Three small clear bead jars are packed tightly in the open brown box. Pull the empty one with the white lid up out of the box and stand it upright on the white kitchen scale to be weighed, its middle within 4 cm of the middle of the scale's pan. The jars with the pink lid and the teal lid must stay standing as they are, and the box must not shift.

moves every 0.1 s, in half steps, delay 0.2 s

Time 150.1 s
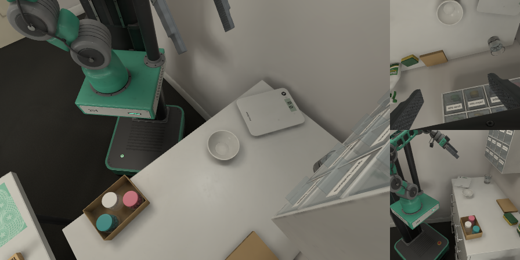C563 R505579336542568440580504560110e398555382

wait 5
R486512489496490509460
R470526476492480519460
R449540462487466532460
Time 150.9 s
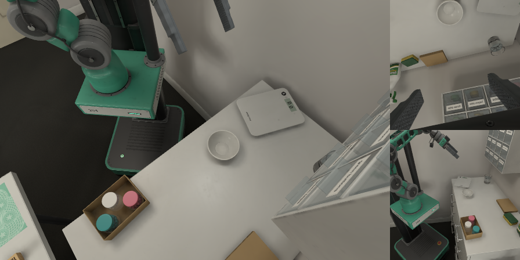C563 R505579336542568440580504560110e398555382

R436552451480454542500
R429558447479446546500
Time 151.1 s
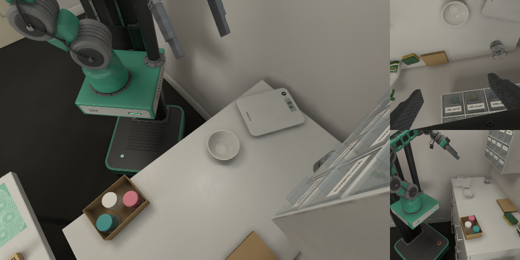C563 R502582334541569441576510565110e395556382

R429558447478442548460
R433556449478440548464
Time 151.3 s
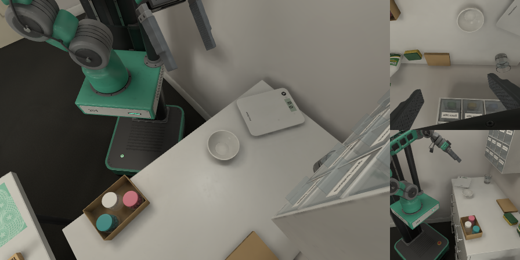C563 R496587329540571443562525575105e388559385

R436554451478438548500
R440552454481438545500
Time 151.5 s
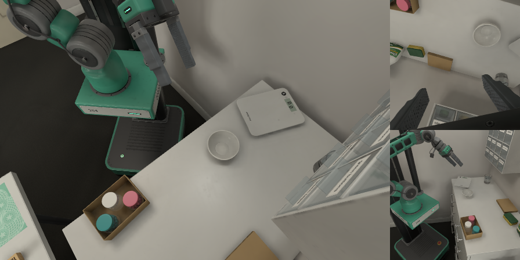C563 R489593323539574445540540583087e382562392

R441552452479438544500
R500500500500500500500
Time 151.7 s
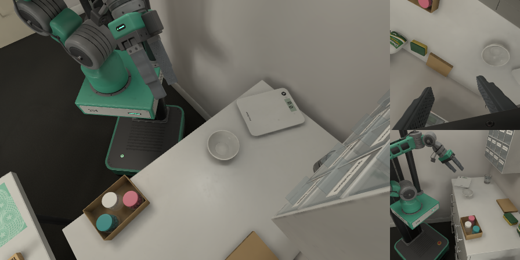C563 R482599318538576448513551585069e381565401

hold
hold
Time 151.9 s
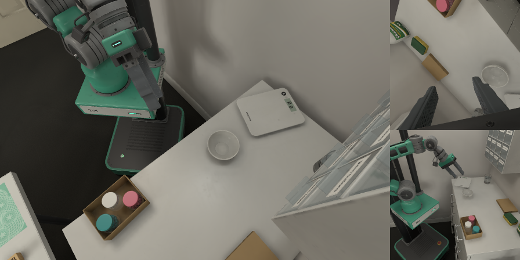C563 R476605313537579451486557581060e386567411

hold
hold
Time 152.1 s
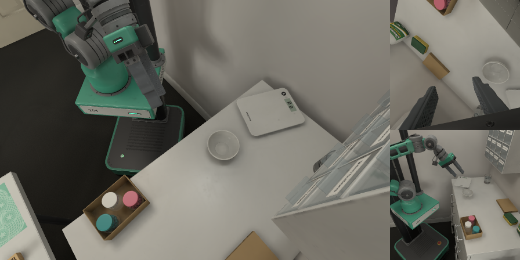C563 R479602315538578450498555584060e383567407

R499500497500498500500
R503508485497492505500
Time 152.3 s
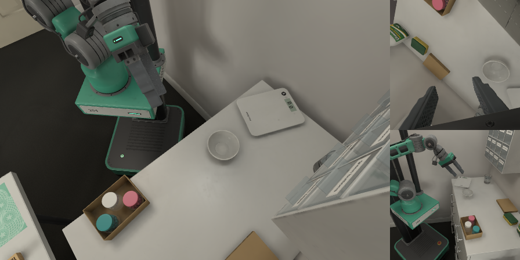C563 R479602315538578449499555584060e383567407

R504518469494484513500
R502530449491470521500
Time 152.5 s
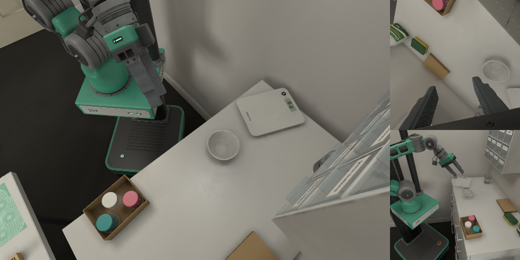C563 R479602315538578450499555584060e383567407

R497540438488460526500
R488544437486454529500
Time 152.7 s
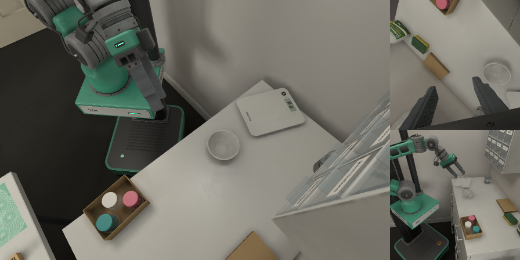C563 R479603312537578450492556582060e386566408

R480546439485452531500
R471544445486452529500
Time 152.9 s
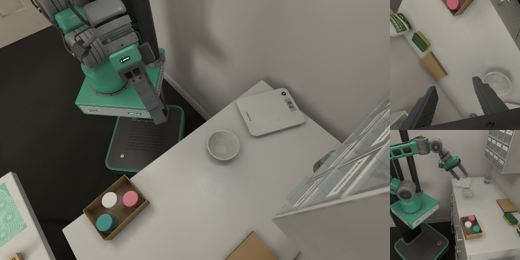C563 R479607306537580452476558578060e393564408

R465542451486452529500
R460540455486452529500
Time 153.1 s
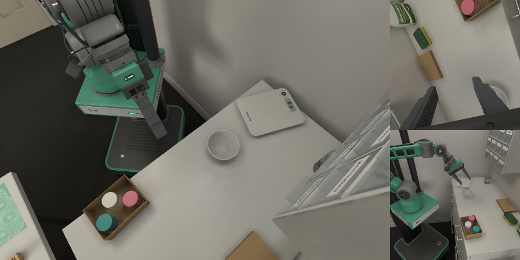C563 R477612300536582454456558569060e400562407

R457542460486450529500
R454542465487450527500
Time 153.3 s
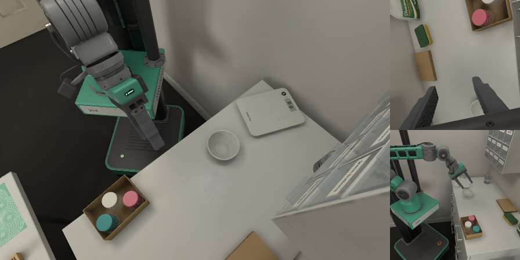C563 R473617295535583457439555557060e404561405

R451540468487450527500
R450538470488450526500
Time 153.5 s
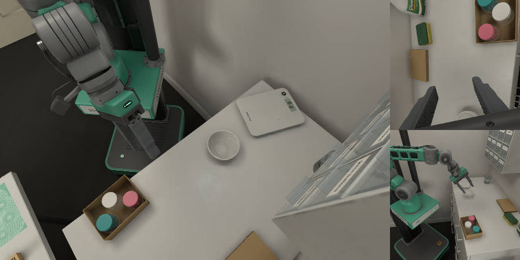C563 R469621290534585459425551542060e408560403

R448540473488448526500e519490471
R447540475488448526500
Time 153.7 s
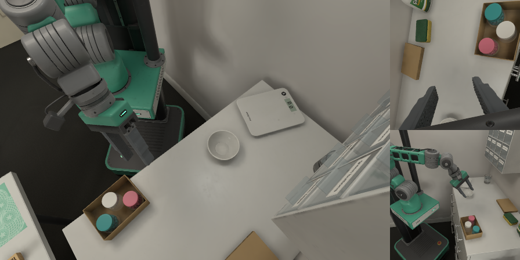C563 R464625287533586461414545525060e410560400

R446540477488448526500
R442542479488448526500
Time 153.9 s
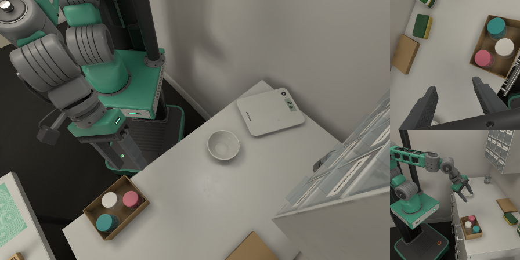C563 R459629284532587463407537507060e412559397

R441542481489448524500
R441546481489448524500
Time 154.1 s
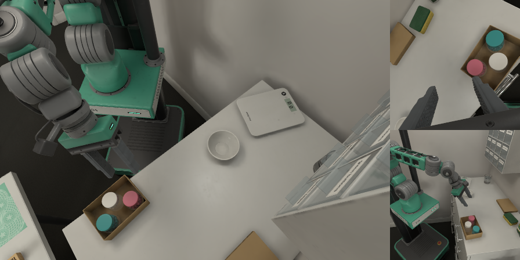C563 R453634282531589466405529488060e413558394

R441550481490446522500
R443556482489448521500
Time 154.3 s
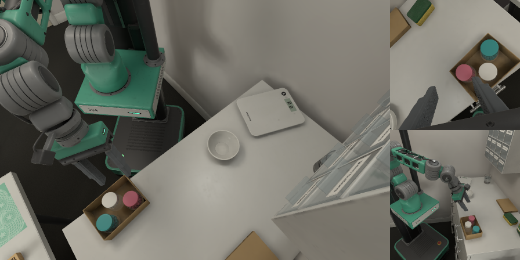C563 R447638280530590468407520469060e414559390

R447560482491452518500
R465556484493466515500
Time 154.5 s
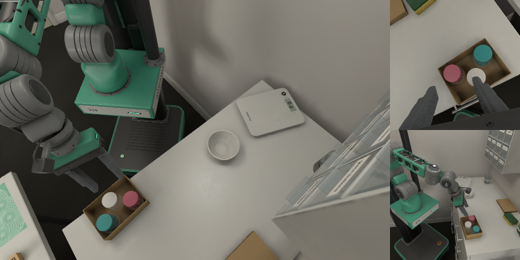C563 R441643278529591471414511451060e415559386

R483546486496480509500
R497526493
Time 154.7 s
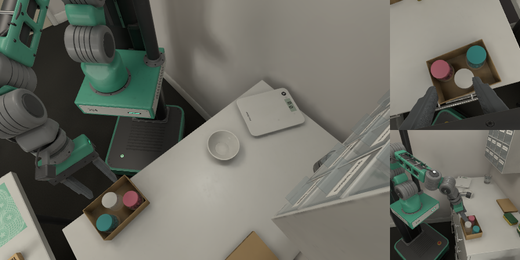C563 R436649276528592472423504436060e414560382

R499510497499498502500
hold
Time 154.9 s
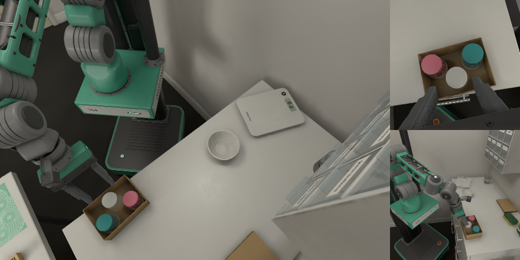C563 R433654274527593474429501430060e414561379

hold
hold
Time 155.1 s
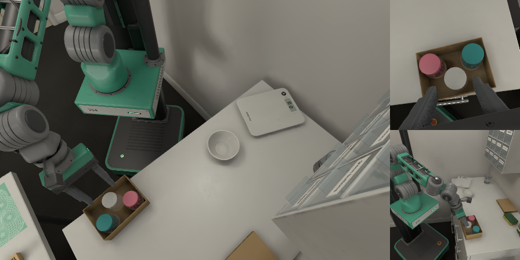C563 R433656274527593474429500429060e414561378

R505512496
R508524491
R510534488
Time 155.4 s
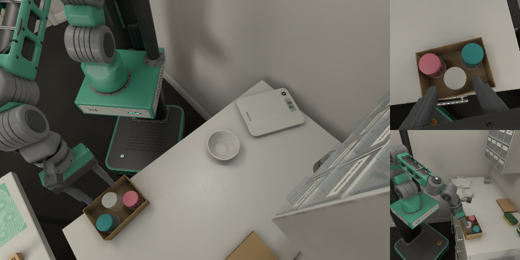C563 R433656274527593473429500429060e414561378

R511536486
R510536488
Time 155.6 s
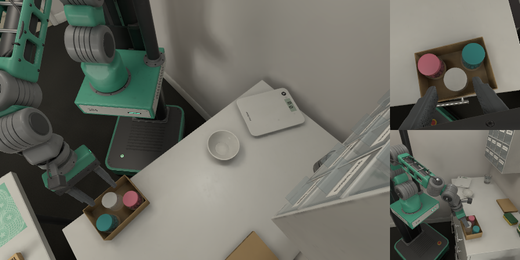C563 R434658273527593474429500429060e414562377

R509530489498500499500
R507524493
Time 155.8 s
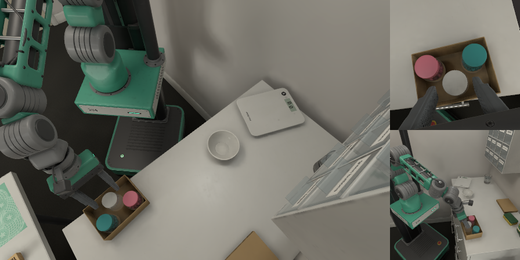C563 R435662272527593474429500429060e414562374

R503516495
hold
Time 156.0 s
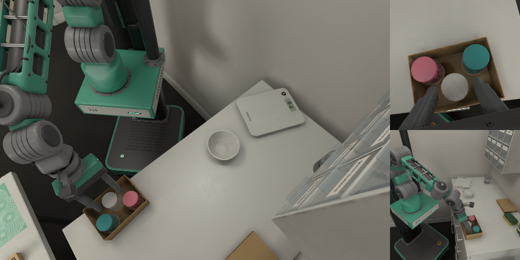C563 R436665271527593474429500429060e414563372

R501502498
hold
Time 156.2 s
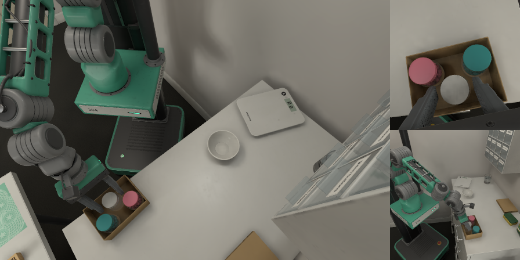C563 R437667270527592473429500429060e414564371

hold
hold
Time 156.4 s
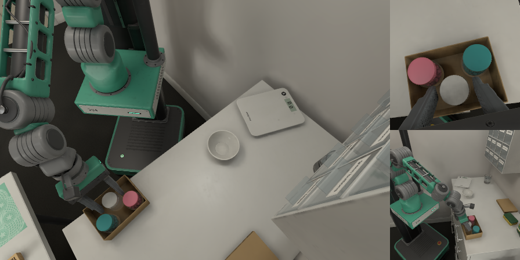C563 R437667270527592473429500429060e414564371

R500500500500500500496
hold
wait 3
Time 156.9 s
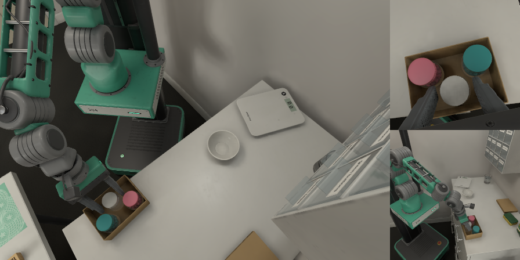C563 R437667270527592473429500429060e414564371

R500500500500500500496
hold
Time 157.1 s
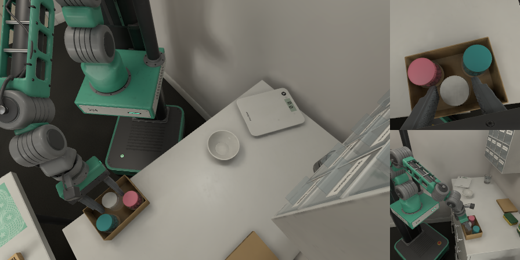C563 R437667270527592473429500429056e414564371

R500500500500500500496
hold
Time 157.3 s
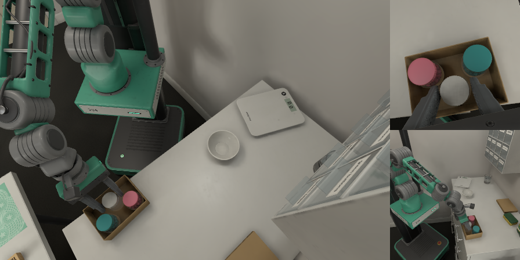C563 R437667270527592473429500429052e414564371

R499500502500500500496
hold
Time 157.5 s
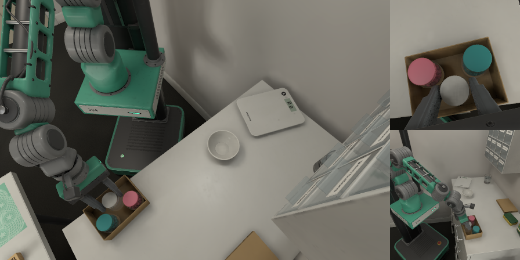C563 R437667270527592473429500429048e414564371

R500500500500500500496
hold
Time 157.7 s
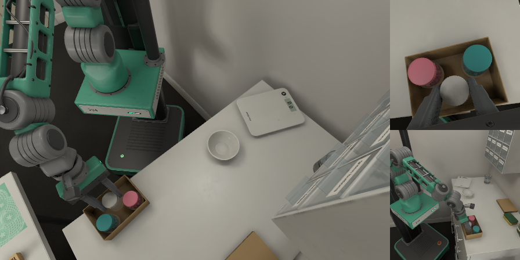C563 R437667270527592473429500429044e414564371

hold
R500494500
R500482500500500500506
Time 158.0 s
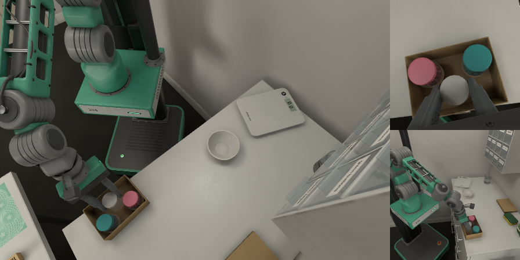C563 R437667270527592473429500429043e414564371

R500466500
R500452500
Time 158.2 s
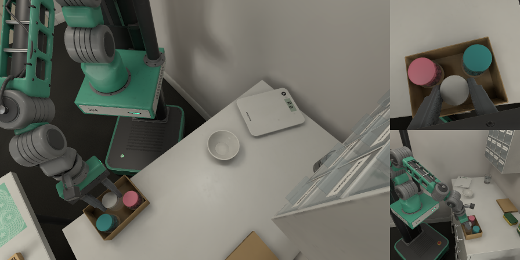C563 R437667270527592473429500429043e414564371

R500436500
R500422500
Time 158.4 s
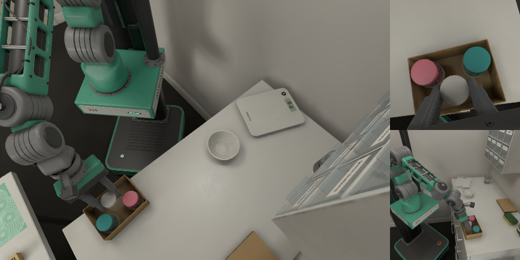C563 R437664270527592473429500429043e414563372

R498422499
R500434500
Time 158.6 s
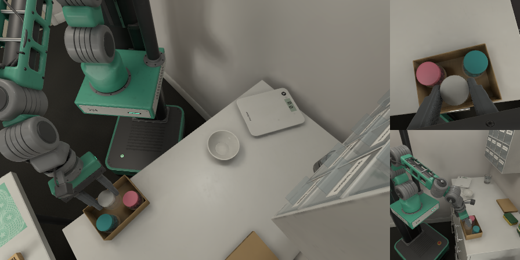C563 R437658270527592473429500429044e414562374

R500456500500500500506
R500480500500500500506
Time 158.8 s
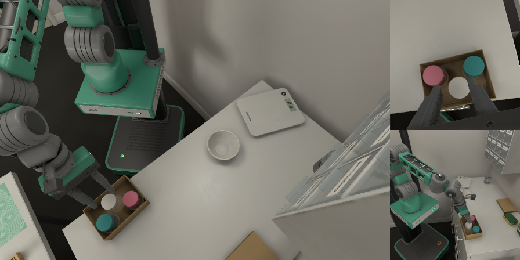C563 R437649270527592473429500429041e414560376

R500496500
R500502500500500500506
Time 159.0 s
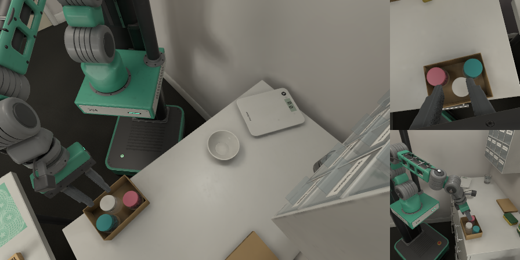C563 R437644270527592473429500429039e414559377

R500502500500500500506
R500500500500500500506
